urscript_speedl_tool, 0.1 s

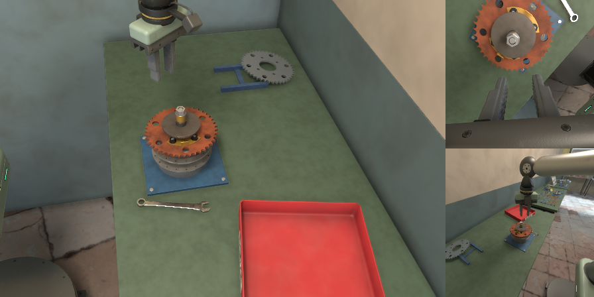R -99 523 707, 0 100 0, -60 0 -80, 30. Camera 777, 3 73 69, 100 -4 0

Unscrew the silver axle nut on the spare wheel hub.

speedl(in_tool([0.051, -0.017, 0.095, 0.00, 0.00, 1.95]), a=5)
rq_move(186)
